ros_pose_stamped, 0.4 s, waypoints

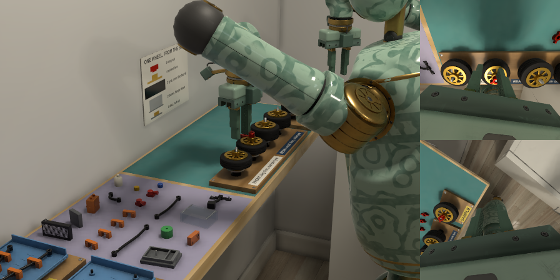R 402 -349 130, 0 0 -100, -56 -83 0, 29. L 429 118 84, -1 0 -100, -4 -100 0, 30. Camera -271 1196 558, 55 -75 -36, -81 -59 -1
right_pose: {position: {x: 0.4022, y: -0.3492, z: 0.1304}, orientation: {x: 0.957, y: -0.291, z: -0.002, w: 0.001}}
right_gripper: {position: 0.0288}
left_pose: {position: {x: 0.4291, y: 0.1179, z: 0.0837}, orientation: {x: 1.000, y: -0.020, z: -0.003, w: 0.001}}
left_gripper: {position: 0.0299}

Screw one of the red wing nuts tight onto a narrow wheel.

right_pose: {position: {x: 0.4020, y: -0.3495, z: 0.1304}, orientation: {x: 0.957, y: -0.291, z: -0.002, w: 0.001}}
left_pose: {position: {x: 0.4091, y: 0.1024, z: 0.0836}, orientation: {x: 0.990, y: 0.138, z: -0.003, w: 0.001}}
left_gripper: {position: 0.0303}
